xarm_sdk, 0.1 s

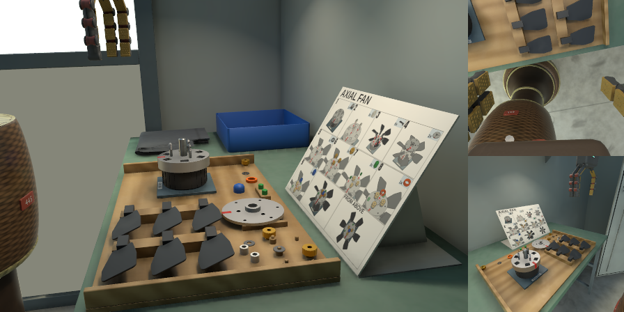R 474 -157 362, 0 0 -100, 0 -100 0, 132. Base. Camera 689 -885 387, 0 96 -28, 100 -1 -3
arm.set_servo_cartesian([473.9, -156.7, 361.5, -180.0, 0.2, 0.0])
arm.set_gripper_position(850)
base.move(0.0, 0.0, 0.0)

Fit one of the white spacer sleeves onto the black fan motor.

arm.set_servo_cartesian([473.5, -156.1, 361.8, -180.0, 0.1, 0.0])
base.move(24.1, -42.1, 5.4)
